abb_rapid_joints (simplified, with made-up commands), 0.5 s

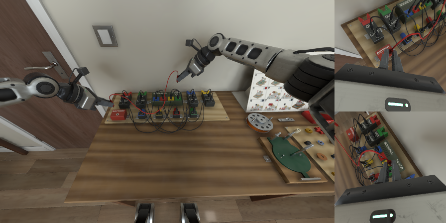R joints 89 24 -91 55 119 -59 -50, 628 -65 168, 19 61 -77, 95 -31 0, 10. L joints 102 73 -115 111 94 -36 -9, 484 257 126, 47 -44 -77, -68 -73 0, 10. Torso joints 411. Base. Head 0 47. Camera 120 0 464, 68 0 -73, 0 -100 0
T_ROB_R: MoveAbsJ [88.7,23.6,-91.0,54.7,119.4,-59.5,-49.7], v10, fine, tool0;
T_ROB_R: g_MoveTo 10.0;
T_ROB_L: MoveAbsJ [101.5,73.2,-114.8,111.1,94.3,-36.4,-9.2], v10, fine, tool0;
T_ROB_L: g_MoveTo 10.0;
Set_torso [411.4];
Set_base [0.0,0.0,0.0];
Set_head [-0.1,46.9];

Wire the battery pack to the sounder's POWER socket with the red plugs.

T_ROB_R: MoveAbsJ [88.1,20.6,-90.1,48.7,119.5,-60.9,-52.0], v50, fine, tool0;
T_ROB_R: g_MoveTo 0.5;
T_ROB_L: MoveAbsJ [101.4,72.5,-114.5,110.1,94.9,-36.6,-9.6], v10, fine, tool0;
T_ROB_L: g_MoveTo 0.0;
